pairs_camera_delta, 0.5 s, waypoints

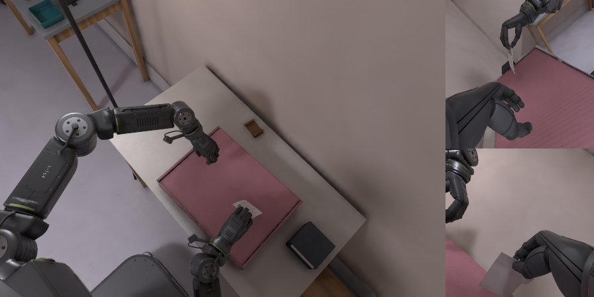R 58 196 927, 43 -29 85, 45 -75 -48, 0, tips 13 37 103, 18 44 105, 3 47 105, -11 45 101, -23 42 92. L -66 33 1044, -5 41 91, -79 -58 21, 28, tips 13 -19 104, 17 -60 105, 4 -60 105, -10 -60 102, -23 -62 92. Base. Camera 1140, 6 -40 -92

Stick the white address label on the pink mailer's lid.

R: position x=-53 y=-42 z=+14 rotation rx=-0.4 ry=-0.4 rz=+0.0 thumb thumb_x=+3 thumb_y=+9 thumb_z=-4 index index_x=-2 index_y=-8 index_z=-3 middle middle_x=+0 middle_y=-4 middle_z=-2 ring ring_x=+0 ring_y=+0 ring_z=+0 little little_x=+0 little_y=+1 little_z=+0 | L: position x=-1 y=-1 z=+1 grip=+1 thumb thumb_x=+0 thumb_y=-1 thumb_z=+0 middle middle_x=+0 middle_y=-1 middle_z=+0 ring ring_x=+0 ring_y=+0 ring_z=+0 little little_x=+0 little_y=+0 little_z=+0 | base forward=+0 left=+0 turn_left=+0.0
